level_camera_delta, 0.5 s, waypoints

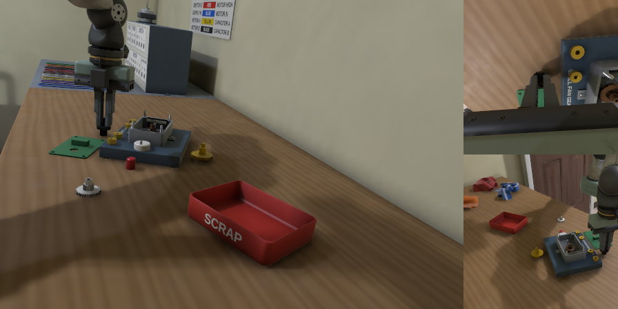R -250 218 768, 0 100 0, 100 0 0, 8. Camera 256, 5 32 95, 99 -14 0

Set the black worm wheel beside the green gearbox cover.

R500504500500500500513
